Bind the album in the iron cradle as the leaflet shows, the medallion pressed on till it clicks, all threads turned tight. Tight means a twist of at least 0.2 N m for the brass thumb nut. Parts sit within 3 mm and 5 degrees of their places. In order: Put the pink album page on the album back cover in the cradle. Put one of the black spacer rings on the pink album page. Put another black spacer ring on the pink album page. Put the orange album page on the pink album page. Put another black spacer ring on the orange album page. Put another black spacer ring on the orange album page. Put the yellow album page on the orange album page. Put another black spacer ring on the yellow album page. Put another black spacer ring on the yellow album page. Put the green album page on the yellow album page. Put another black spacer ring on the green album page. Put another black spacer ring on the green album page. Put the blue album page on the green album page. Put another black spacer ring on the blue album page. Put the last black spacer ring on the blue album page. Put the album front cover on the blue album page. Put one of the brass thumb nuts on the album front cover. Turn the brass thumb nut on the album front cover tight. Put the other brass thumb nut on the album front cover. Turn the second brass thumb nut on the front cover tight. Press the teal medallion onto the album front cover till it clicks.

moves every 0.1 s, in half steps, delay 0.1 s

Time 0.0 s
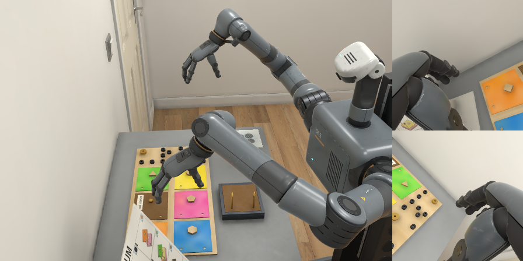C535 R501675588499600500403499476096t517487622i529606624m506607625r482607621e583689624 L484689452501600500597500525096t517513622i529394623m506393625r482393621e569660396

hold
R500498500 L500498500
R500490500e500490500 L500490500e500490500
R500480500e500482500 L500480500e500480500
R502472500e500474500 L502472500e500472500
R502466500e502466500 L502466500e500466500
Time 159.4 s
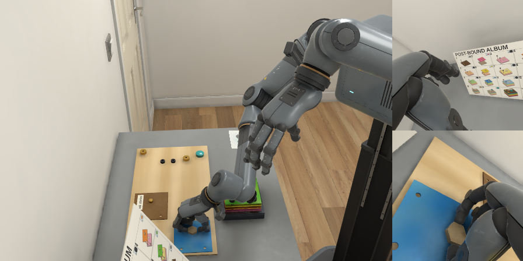C535 R489747468500600500402500518019t518518607i525562608m506544575r487540567e548677545 L536621406501600500578499562096t517513622i529394623m506393625r482393621e637593391

Rt500505500i500498499m500500498r500500498
Rt500508499i500496497m500500497r500500497
hold
Rt500507498i499492497m500500497r500500497
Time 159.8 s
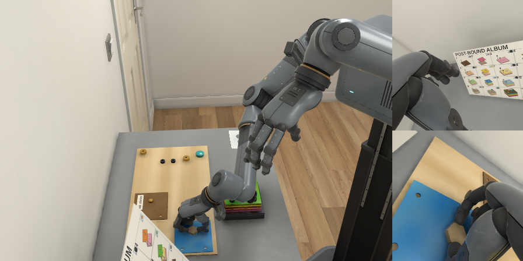C535 R489747468500600500402500518013t518523607i525562608m506544572r487540564e548677545 L536621406501600500578500562096t517513622i529394623m506393625r482393621e637593391

R498498502t500505499m500500497r500500497
R498492502m500500497
R498482500m500500497r500500497
R500476500
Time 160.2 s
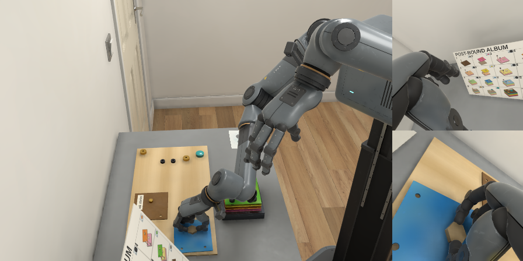C535 R489745468500600500402500518012t517525608i525563610m506544569r487540561e548676546 L536621406501600500578499562096t517513622i529394623m506393625r482393621e637593391

R500482500m500500497r500500497
hold
Rm500500497r500501498
hold
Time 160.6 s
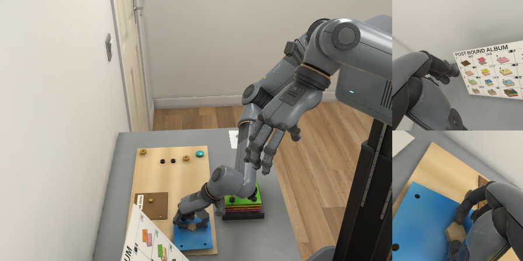C535 R489743468500600500402500518012t517525608i525563610m506544566r487540558e548676546 L536621406501600500578500562096t517513622i529394623m506393625r482393621e637593391

R500496500
R502474502m500501498r500501499
R504448506e489488518
R514418514e487484532
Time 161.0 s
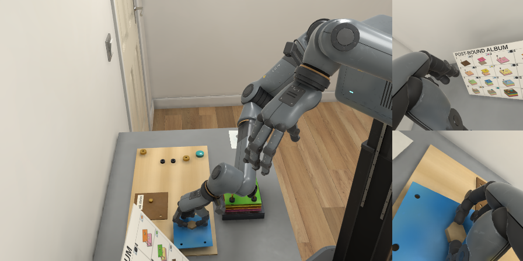C535 R489738468500600500402500518013t517525608i525563610m506545563r487542557e546675548 L536621406501600500578499562096t517513622i529394623m506393625r482393621e637593391

R529402525500502500500e491484544
R551410543e502488560
R570428560e514492572
R582454572e526496579
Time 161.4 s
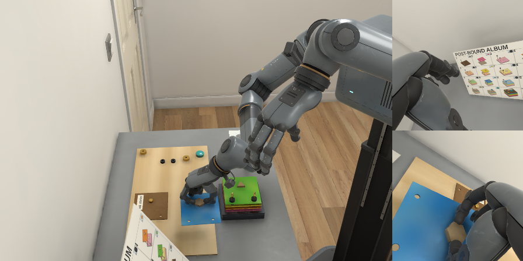C535 R500719477500600499402500518013t517525608i525563610m506545563r487542557e547672561 L536621406501600500578499562096t517513622i529394623m506393625r482393621e637593391

R588476579e536496583
R592492581502502498500e542494583
R592500579e546488581
R586514574e546484573
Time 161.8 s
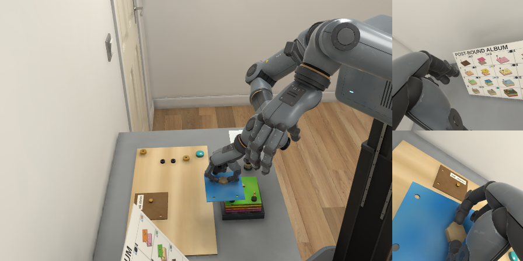C535 R519716494500600500402500519013t517525608i525563610m506545563r487542557e556670580 L536621406501600500578499562096t517513622i529394623m506393625r482393621e637593391

R574524562e544484561
R545532539500502498500e529492535
R518534515
R504522504
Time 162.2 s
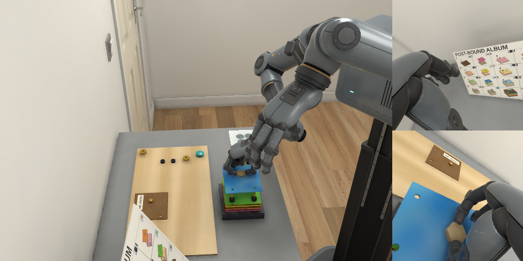C535 R529721503500600499402500520013t517525608i525563610m506545563r487542557e562668588 L536621406501600500578500562096t517513622i529394623m506393625r482393621e637593391

R500508500
hold
hold
Rt502503498r500501500
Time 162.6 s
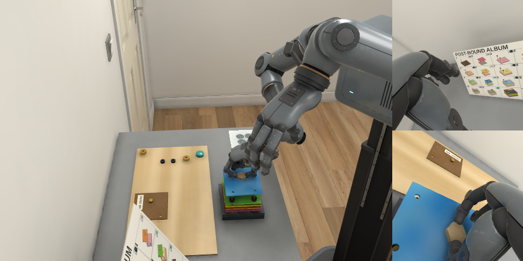C535 R530723503500600500402500520013t517525608i525563610m506545563r487542557e563669588 L536621406501600500578499562096t517513622i529394623m506393625r482393621e637593391

hold
R500500500
R498500502500502502500
R498502504498502502500
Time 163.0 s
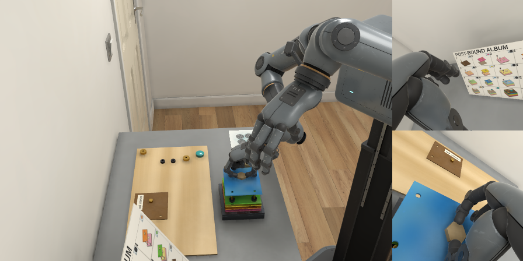C535 R529723503500600500402500520013t518525608i525563610m506545563r486543557e563669588 L536621406501600500578499562096t517513622i529394623m506393625r482393621e637593391

R500504502
R500504500
R500506500
R500506500
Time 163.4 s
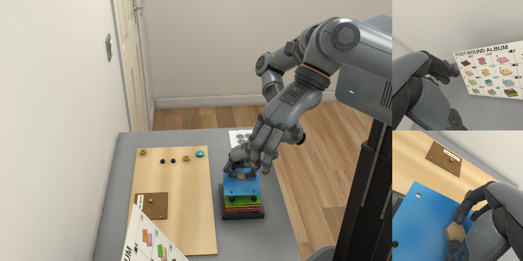C535 R529724503499600499402500521013t518525608i525563610m506545563r486543557e563669589 L536621406501600500578500562096t517513622i529394623m506393625r482393621e637593391

R500508500
R500508500
R502508500
R502508500
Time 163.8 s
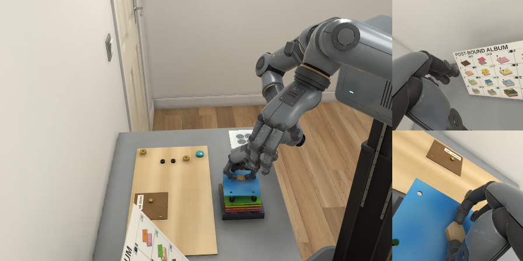C535 R529725503499600499402500521013t518525608i525563610m506545563r486543557e563669589 L536621406501600500578499562096t517513622i529394623m506393625r482393621e637593391

R500504500
hold
hold
R500494500
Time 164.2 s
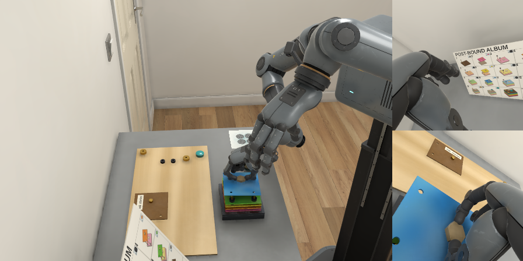C535 R529726503499600499402500521013t518525608i525563610m506545563r486543557e564669589 L536621406501600500578499562096t517513622i529394623m506393625r482393621e637593391

R500488500
R500488500
R500488500
R500488502
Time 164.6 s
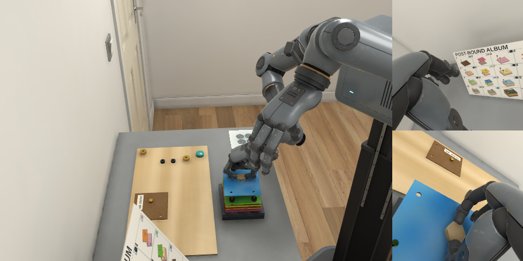C535 R529724503499600499402500521013t518525608i525563610m506545563r486543557e563669589 L536621406501600500578499562096t517513622i529394623m506393625r482393621e637593391

R500488500
R500492500
hold
hold
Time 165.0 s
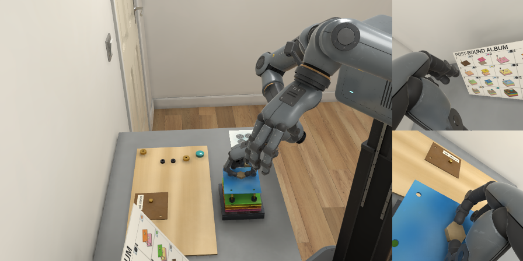C535 R529722503499600499402500521013t518525608i525563610m506545563r486543557e563669589 L536621406501600500578499562096t517513622i529394623m506393625r482393621e637593391

hold
R512492516502496500500
R523484529502492500500e505468534
R525494531e507468534
R519510527500498498500
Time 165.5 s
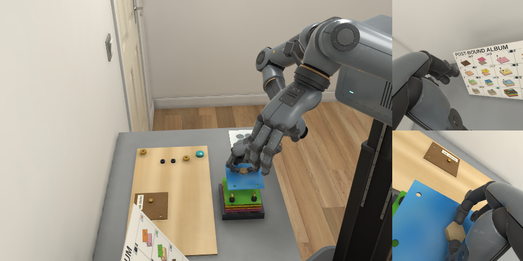C535 R532720507499600500401499517013t518525608i525563610m506545563r486543557e564665592 L536621406501600500578499562096t517513622i529394623m506393625r482393621e637593391

R510510516
hold
hold
hold
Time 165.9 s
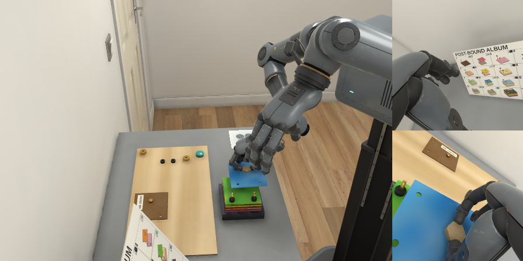C535 R534722510500600500401500517013t518525608i525563610m506545563r486543557e565662596 L536621406501600500578499562096t517513622i529394623m506393625r482393621e637593391

R492500484
R483502472500498502500
R481504469
R483508472t499503498i499490495
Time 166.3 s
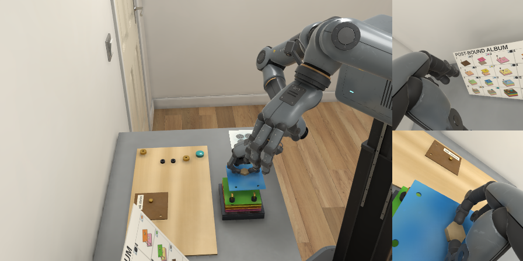C535 R531722505499600500401499516013t518525608i525563610m506545563r486543557e563666592 L536621406501600500578500562096t517513622i529394623m506393625r482393621e637593391

R490506484
hold
hold
hold
